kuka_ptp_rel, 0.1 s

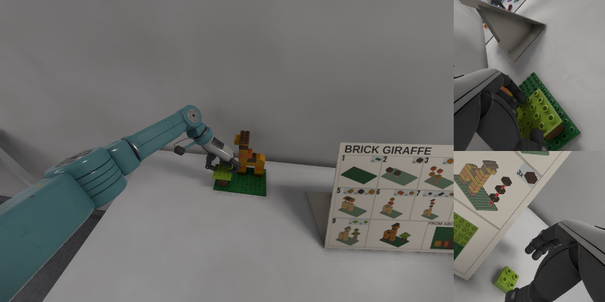R joints 102 86 -128 47 148 -39 -56, 390 -739 73, 0 1 -100, 99 -15 0, 62, tips 15 8 125, 21 85 126, 4 85 126. L joints 79 8 -71 41 101 -73 -74, 583 34 70, 1 0 -100, 14 99 0, 29, tips 16 -18 108, 16 -79 108, 6 -45 63. Torso joints 286. Base. Head 2 42. Camera 159 3 548, 74 3 -67, 4 -100 0

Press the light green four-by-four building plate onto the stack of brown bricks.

R: PTP_REL {A1 -0.02, A2 -0.06, A3 -0.01, A4 -0.04, A5 0.02, A6 -0.01, A7 0.02}
R: GRIP(62.3)
L: PTP_REL {A1 -0.27, A2 -0.06, A3 0.07, A4 -0.40, A5 -0.05, A6 0.09, A7 -0.47}
L: GRIP(14.6)
